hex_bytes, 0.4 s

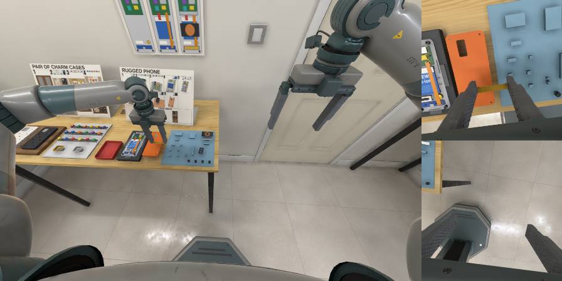R 255 290 321, 0 100 0, 100 0 -5, 128. L -250 503 446, 1 100 0, 100 0 -5, 55. Base. Camera 1379, 0 75 66, 100 0 0

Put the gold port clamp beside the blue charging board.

8007FC7FF8008008000006F83C285080080080095F800800800
